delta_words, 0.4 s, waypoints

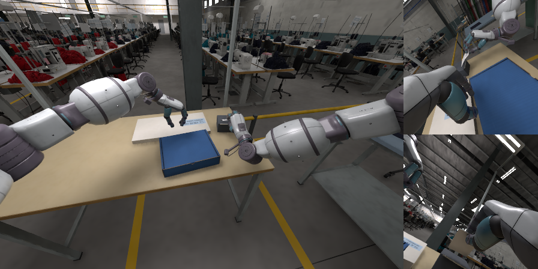R 160 421 646, -12 41 91, -6 -91 40, 0, tips 22 49 152, 29 66 153, 6 66 154. L -137 421 611, 0 100 0, -93 0 -37, 30, tips 21 -32 153, 30 -83 155, 6 -84 154. Base. Camera 579, 0 63 77, 100 0 0

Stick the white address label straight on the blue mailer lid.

R left 39 up 5 near 39 tipnear 1 ccw 4t500507498i500496498m500497498 L right 0t500500500i500500500m500500500 B500500500
